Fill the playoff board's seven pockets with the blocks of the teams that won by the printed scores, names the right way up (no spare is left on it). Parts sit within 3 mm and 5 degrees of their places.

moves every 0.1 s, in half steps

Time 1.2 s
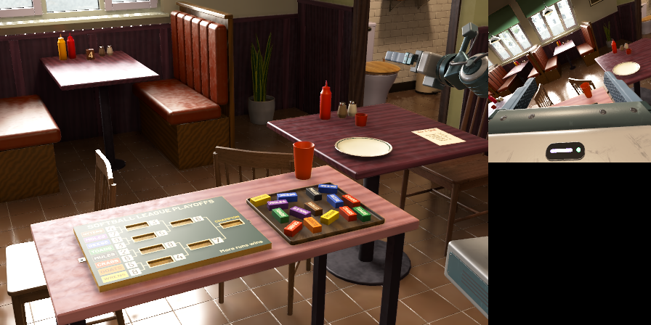C522 R598575584461508592589531535110e682523488

hold
B500500503
B500500509
B500500520
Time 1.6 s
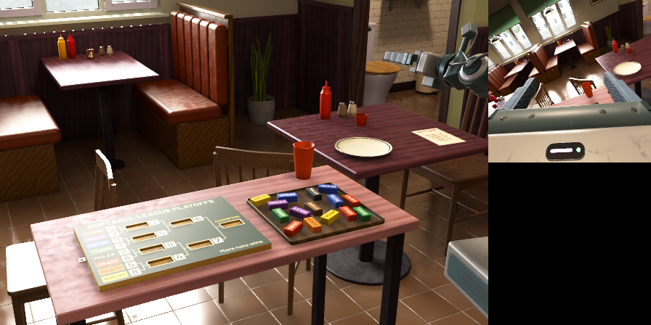C522 R596575583460508591588531536110e682523488

B500500531
B500500541
R499500498 B500500548
B500500556
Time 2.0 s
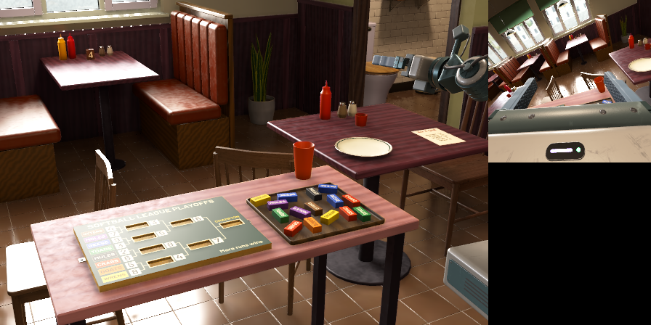C522 R585575573449508586583531546110e682523489

B500500563
B500500570
R500500500 B500500575
B500500579
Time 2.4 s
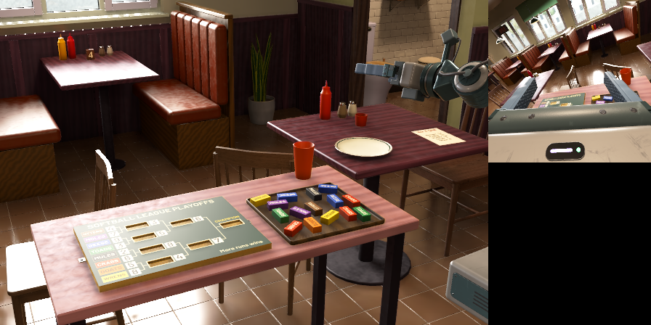C522 R570575553433508574572531562110e682523491

B500500582
B500500584
B500500585
B500500584
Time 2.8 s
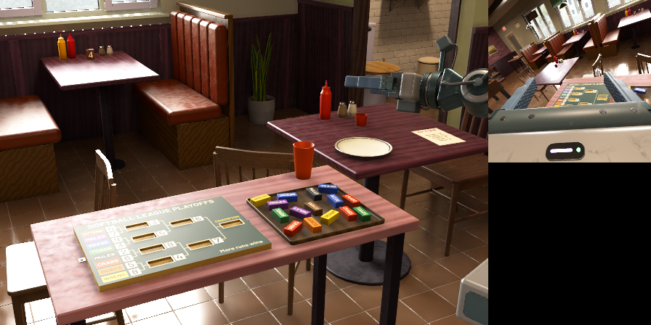C522 R558575527417508555555531578110e682523494

B500500583
B500500580
B500500576
B500500570
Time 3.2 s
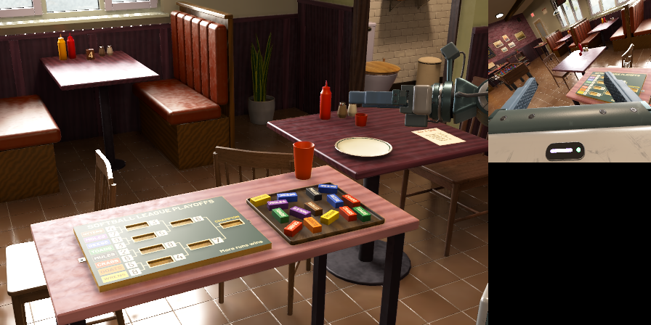C522 R553575503408508537538531587110e681523496

B500500563
B500500556
B500500548
B500500539
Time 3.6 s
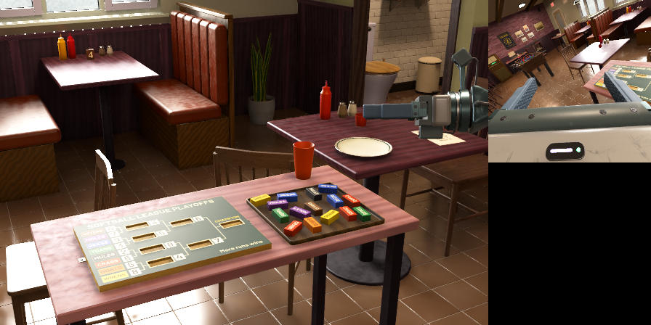C522 R553575483403508521523531592110e680523497

R500500502 B500500529
B500500520
B500500510
R500500502 B503500506
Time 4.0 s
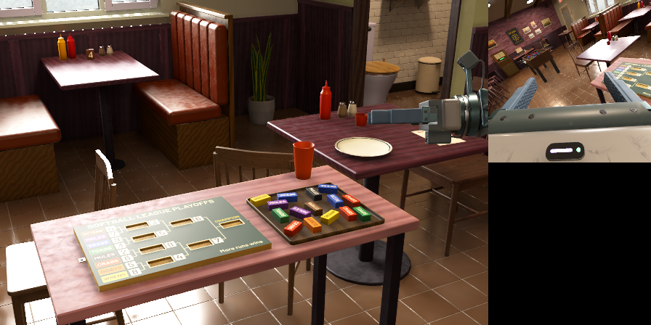C522 R554575475401508515517531594110e679523498

B511500511
B523500524
R498500500 B535501537
B545502548
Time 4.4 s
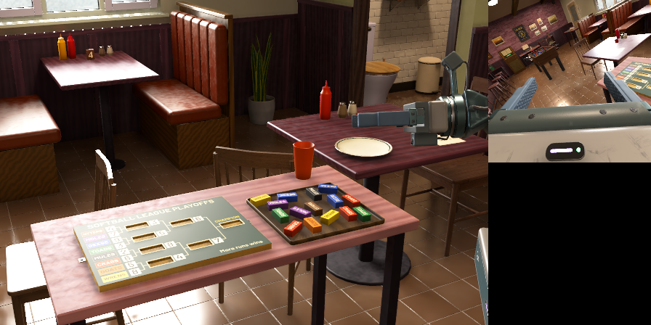C522 R545574469401508507509531595110e671523501

R499500498 B553503556
B560503562
B565504567
B567505571
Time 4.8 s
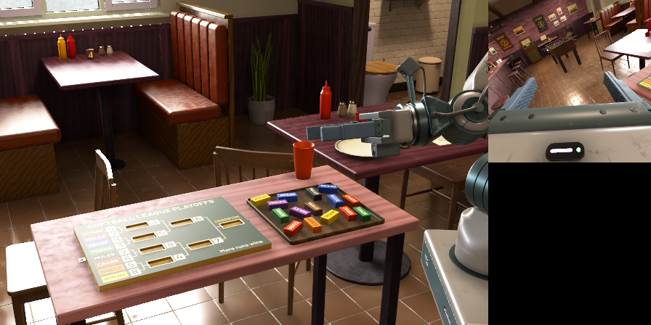C522 R526574452401508489492531595110e645523506

B568505572
B567505568
B564504564
B559504560
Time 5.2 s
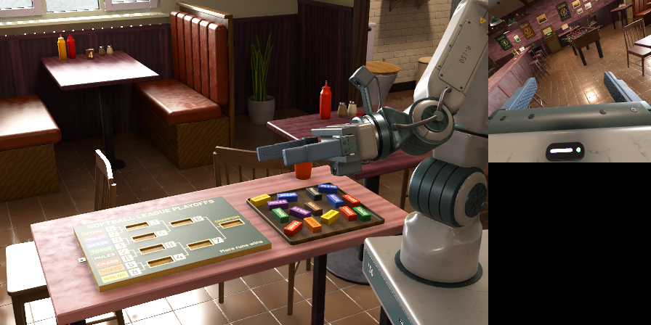C522 R510575430405508469473531591110e615523507

B552503553
B543502544
B532502532
B521501521
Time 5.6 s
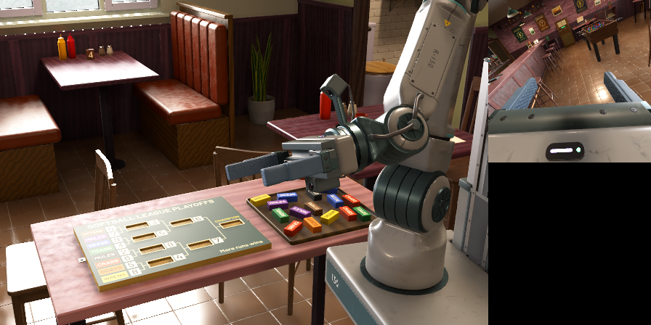C522 R502575415410508457462531587110e595523504

R501498502 B510501509
hold
R501500502
hold
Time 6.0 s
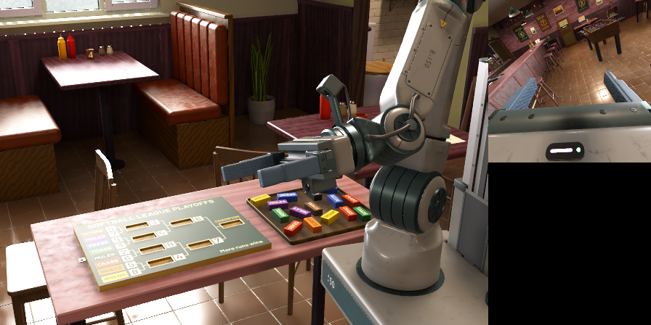C522 R501575414410508457461531587110e593523504

hold
hold
R490502508499504498500 B500500500
R475506518497508495500
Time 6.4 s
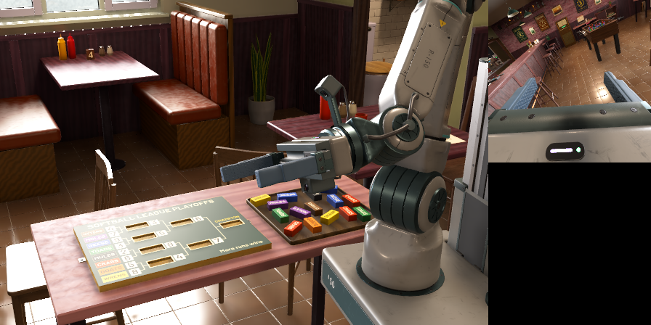C522 R500575415409509459463532587110e593523503

R455512538496516491500
R439518555495522488500
R426524572491528485500
R421528583490532483500
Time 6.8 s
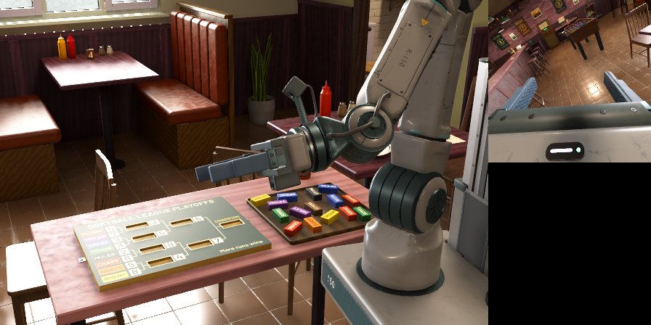C522 R487579428405515474481539590110e591522501

R423530592490534483500
R431532596492534484500
R438532600492534482500
R443532603490534481500
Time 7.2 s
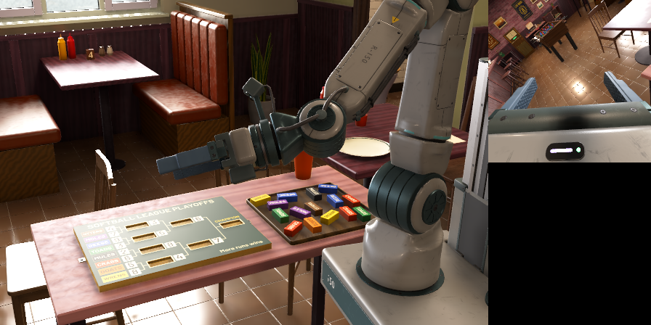C522 R472586448404527496509545589110e587521497

R451532607490532483500
R458534609492532484500
R468534612492532484500
R474534613490532483500
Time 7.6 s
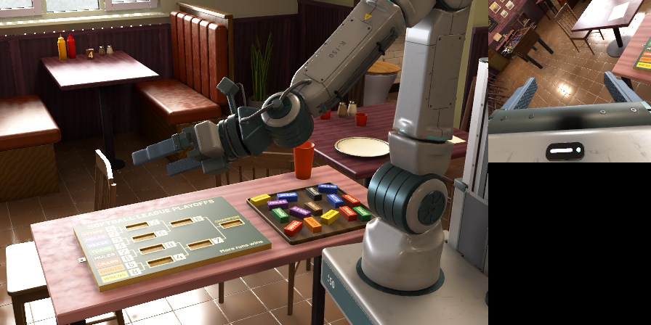C522 R464593471409539516535548580110e584521495

R482534615490532483500
R487534616492532484500
R496534616492532484500
R504534616492532484500
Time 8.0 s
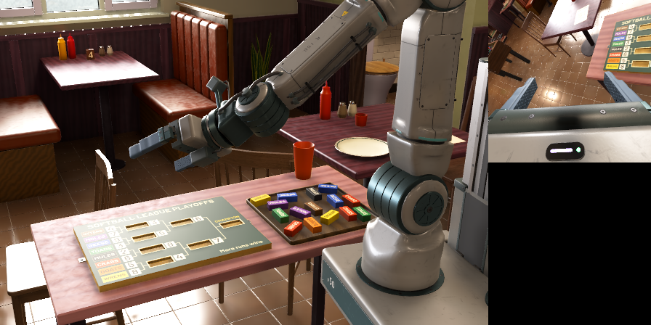C522 R462600496420551533558548566110e581520493

R513532614492532484500
R519532614492532484500
R525530613490532483500
R534530613492532484500
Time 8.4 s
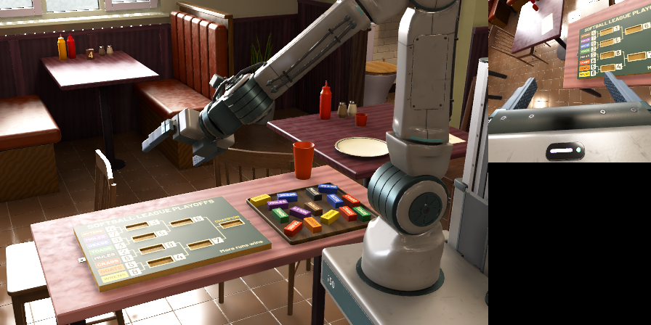C522 R467607520436562545577544547110e578520493

R543528610492530484500
R548528607492530484500
R554526604492530484500
R562524600492530484500
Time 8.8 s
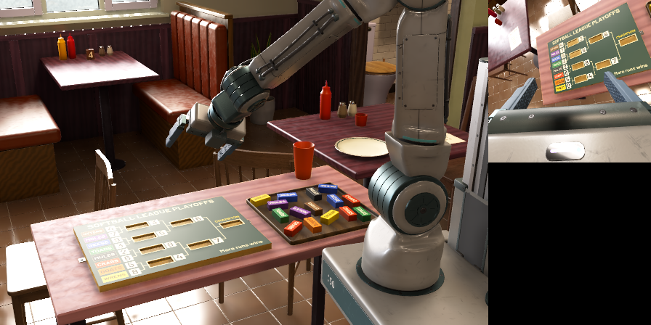C522 R477612542455572553589536527110e575520493

R569522596492530484500
R574520593492530484500
R579520590492530484500
R584518585492530484500
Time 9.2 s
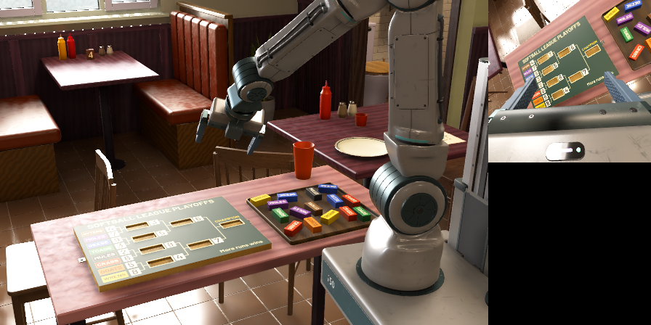C522 R493617562476579556596526504110e572520494

R589516580492530484500
R593514575491528485500
R598512570493528486500
R601510564494528484500
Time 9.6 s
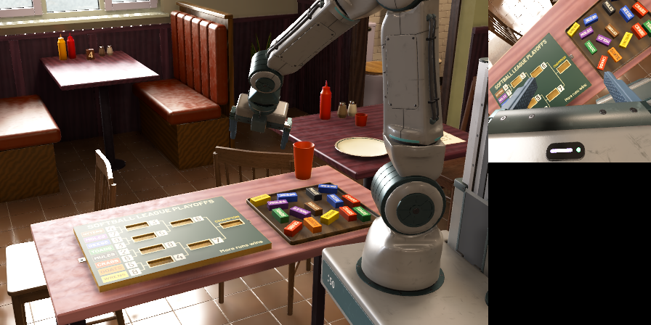C522 R513620577496584554597515483110e570521496

R605508557494528484500
R605508551491528485500
R600504544493526486500
R588502536495522488500
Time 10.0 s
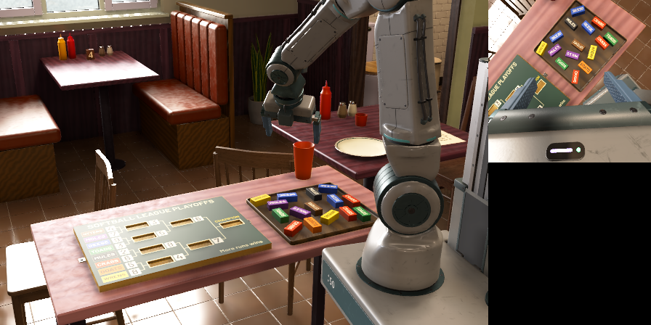C522 R534621587515586548593504464110e567521498

R565502522496516491500
R540502512498510493500
R517500506
hold
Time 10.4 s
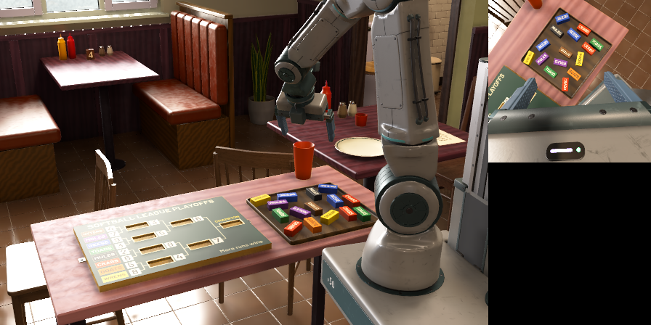C522 R542621590521587545591500458110e566521499

hold
hold
R499506506500506502460
R498514516498512501460
R494528533496520501460
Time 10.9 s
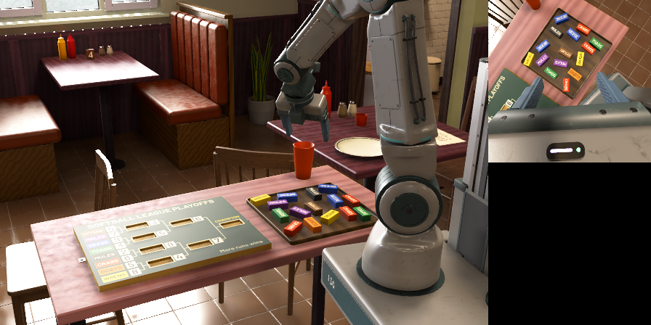C522 R542622591521587545590500456087e562522500

R492540548495528503464
R490550557497534503500
R491554562498536501500
R491556562498536501500
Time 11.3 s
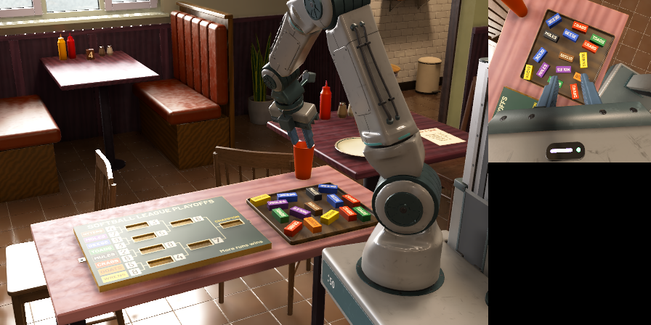C522 R540632603530589535576500435036e541530512

R491556562498536501500
R489556561498536500500
R489558561500536498500e433576572
R489560559500536498500e439582569
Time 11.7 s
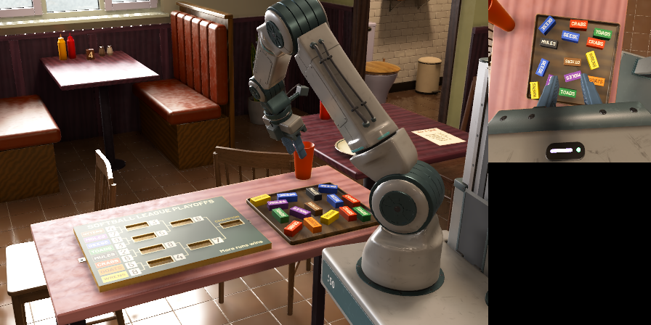C522 R538645616539589525556498417036e526544528

R492560558503536497500
R492560556503536495500
R490562555503536495500
R491564553503534495500
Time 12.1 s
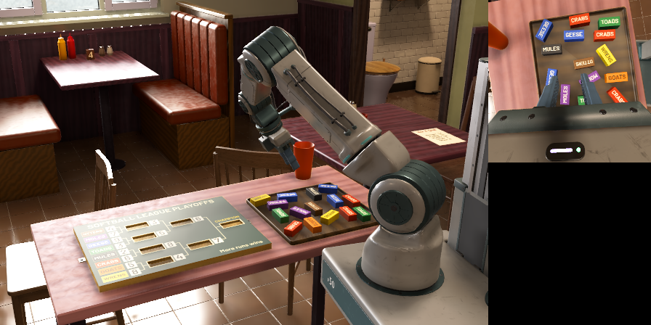C522 R536658628547587514532498405036e516563542

R493564554503530495500
R492562548503524495500
R492558541503516497500
R495544530
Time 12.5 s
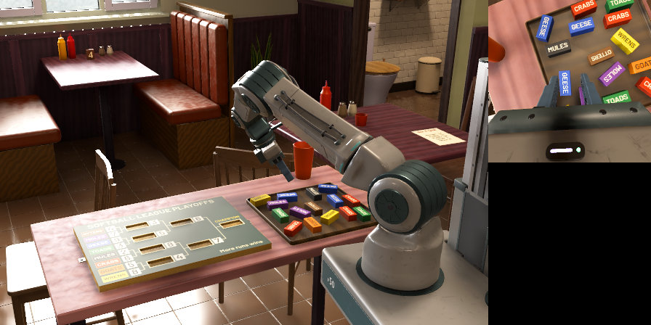C522 R535671638552585507514499401036e515583555

R497526520
R498510508502500500500
hold
R500500500
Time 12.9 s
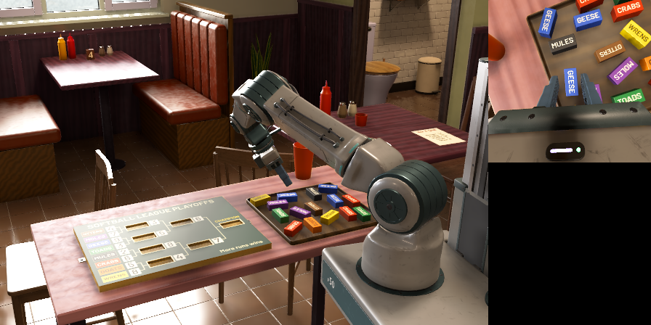C522 R534675640553585507513500401036e515587557

hold
hold
R500510500
R502522500
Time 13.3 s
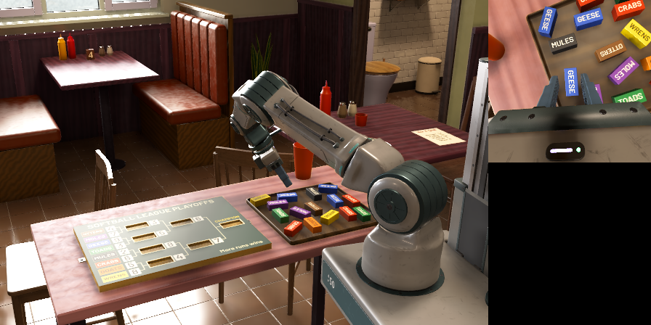C522 R534676640553585507513500401036e515587557

R502536500
R502542500
R500538500
R500524500
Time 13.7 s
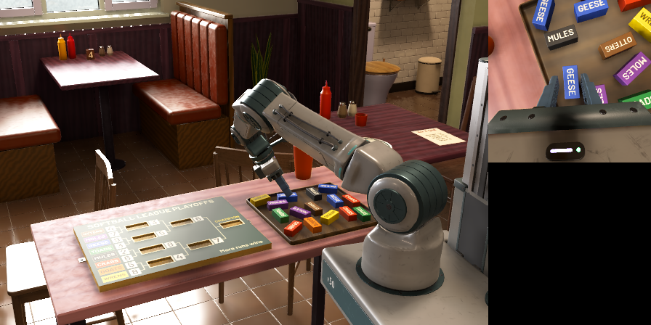C522 R535683640553585507513500401036e515592559

R500512500
hold
hold
hold
R500498498500500500464
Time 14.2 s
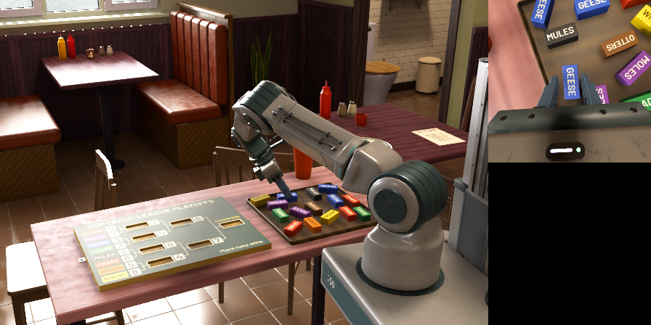C522 R535685640553585507513500401036e515593559

hold
R498500500
hold
R500494500
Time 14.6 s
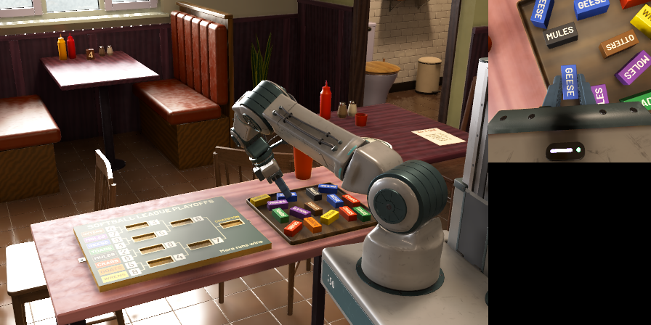C522 R534685640553585507513500401024e515593559

R500484500
R500472500
R499466498
R495464495504504501500
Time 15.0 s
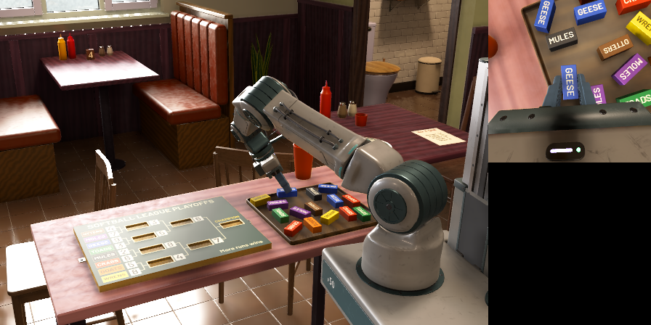C522 R534681640553585507513500401024e515590558

R485466492512508503500
R478474488519514505500
R471478484525520508500e471478460
R469484484528524511500
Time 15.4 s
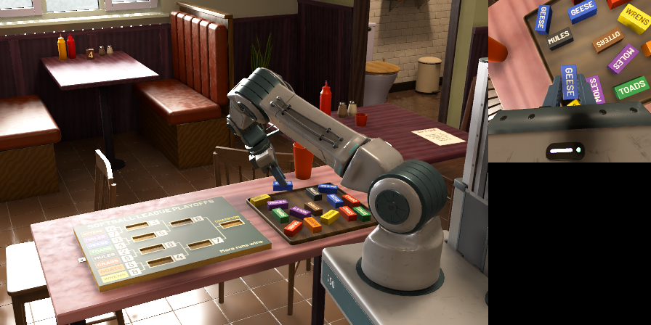C522 R530674638550585513504513401024e512584552

R467488484529524516500
R467492484527524517500
R466494481527524517500
R464494481524524518500
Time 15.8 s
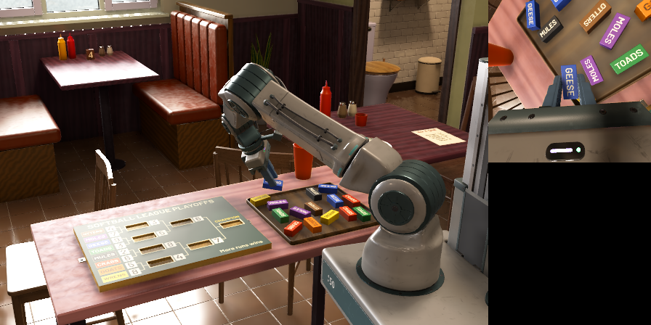C522 R524672635544587521486530406024e507580544

R464494481523524522500
R464496481521526524500
R464496481519526523500
R464498481518526525500
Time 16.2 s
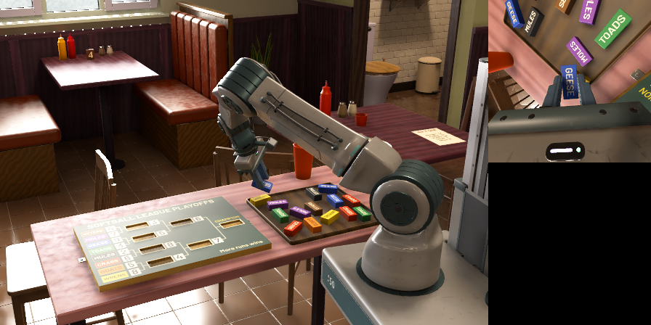C522 R515671630534589529461542418024e504576537

R462498480516524527500
R464498481514524526500
R462498480512526528500
R462498478509526529500
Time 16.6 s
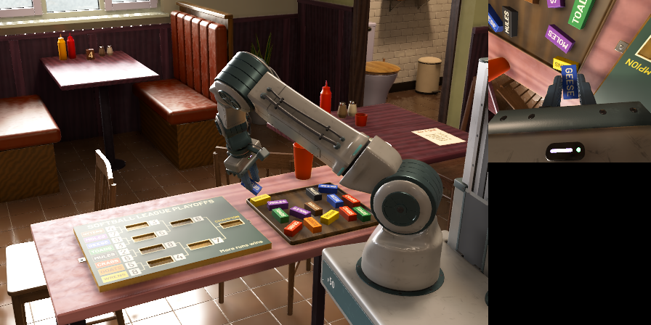C522 R507671626523591534439541432024e503571531

R462500478509526531500
R464500479507526531500
R464500479505526530500e503484486
R462500478501526529500
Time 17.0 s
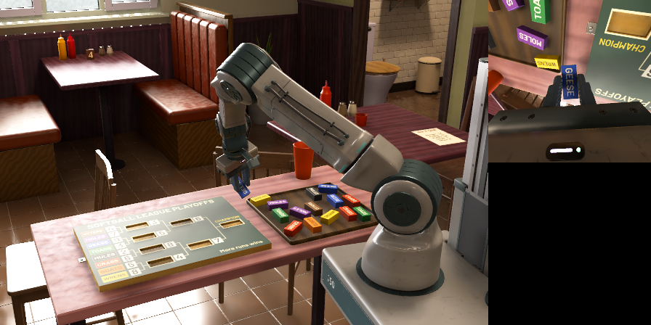C522 R500671622509593536419528448024e504567528

R462500478499526529500
R462500480499526531500
R462500478497526530500
R463502476495526530500
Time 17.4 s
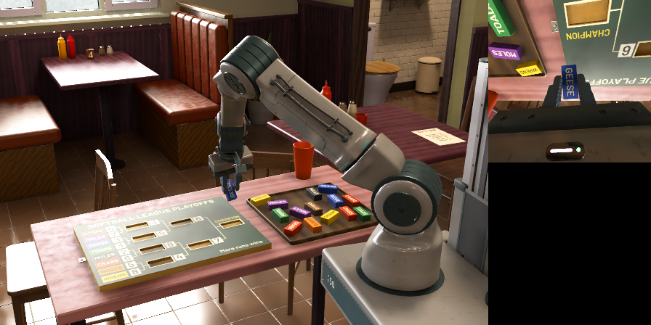C522 R492671617496594535407509465024e507563527

R461502476490524531500
R464502479488526530500
R464502479489526528500
R463502476487526526500
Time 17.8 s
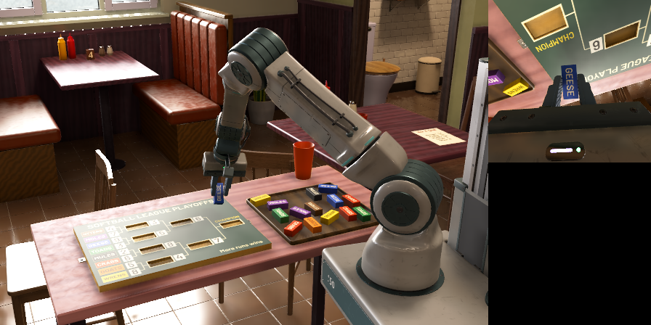C522 R485672613484594531402489481024e510560529

R463502476484526525500
R463502476482526524500
R463502476482526524500
R463504474480524524500
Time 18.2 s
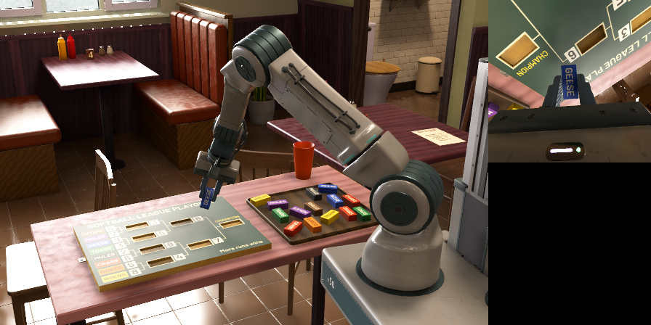C522 R476672607471593523405469505024e512559531

R463504474478524521500
R465504477477526519500
R465504475475526518500
R465504475473524516500
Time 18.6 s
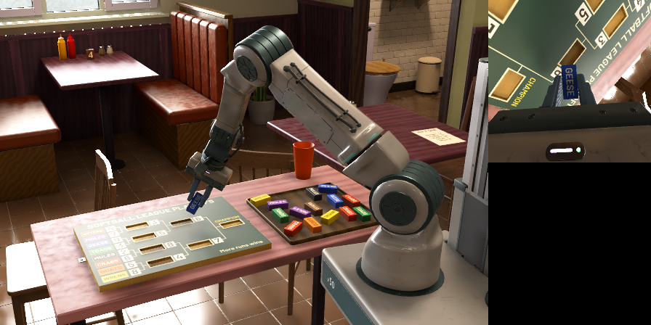C522 R468673602461591514414458529024e513559533

R465504475471524516500
R465504475472526514500
R467506475470526511500
R467506475469524507500
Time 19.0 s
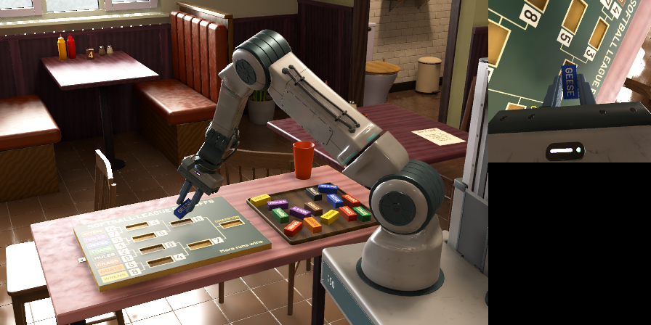C522 R462674598455589505424458550024e512562535

R465504475469524507500
R467506473470524505500
R467506475468524502500
R467506475467524500500
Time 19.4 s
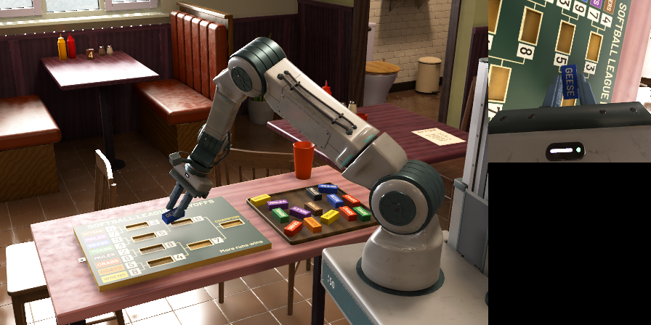C522 R454675592451587492438471573024e509566536

R467506475467524498500
R469506476470522497500
R469508476471522493500
R471506476475520494500
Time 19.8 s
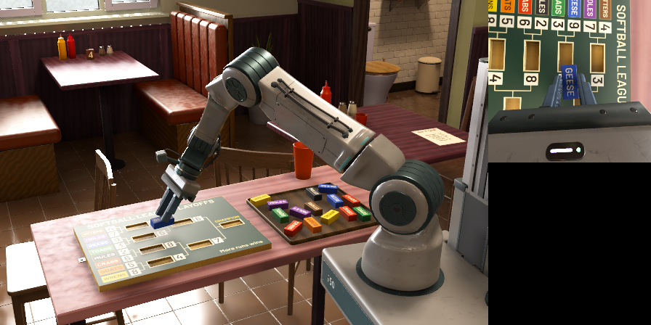C522 R447677587451585481451491587024e506571536

R474506479483514496500
R483502487490506498500
R491502494
hold
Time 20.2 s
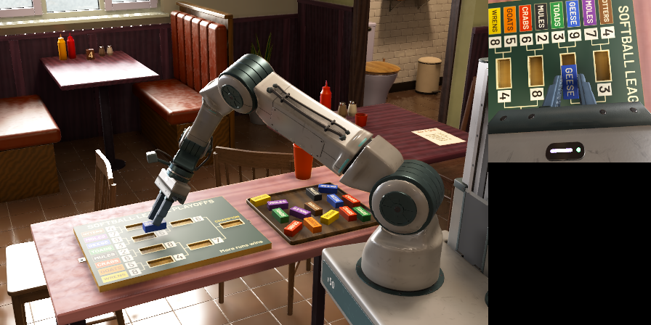C522 R443678584452585477457500590024e504574536

hold
hold
R494500499503502497500
R487502495504502493500
